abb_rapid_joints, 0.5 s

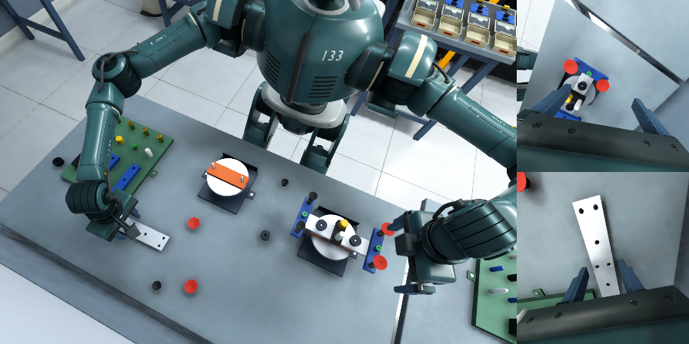R joints 78 34 -83 64 -99 86 -62, 577 -254 34, -2 -1 -100, 100 4 -2, 53. L joints 93 70 -76 108 -83 107 -31, 407 346 216, -1 1 -100, 94 33 -1, 110. Torso joints 401. Base. Camera 629 108 757, -44 -15 -89, -43 90 6
T_ROB_R: MoveAbsJ [77.5,33.8,-83.3,64.2,-99.2,86.4,-62.1], vmax, fine, tool0;
T_ROB_R: g_MoveTo 53.1;
T_ROB_L: MoveAbsJ [93.2,69.6,-75.6,108.2,-83.1,106.9,-30.7], vmax, fine, tool0;
T_ROB_L: g_MoveTo 110.0;
Set_torso [400.7];
Set_base [0.0,0.0,0.0];

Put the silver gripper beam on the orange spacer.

T_ROB_R: MoveAbsJ [76.3,33.7,-83.7,63.9,-100.0,84.6,-62.0], vmax, fine, tool0;
Set_base [-0.3,-0.1,0.0];
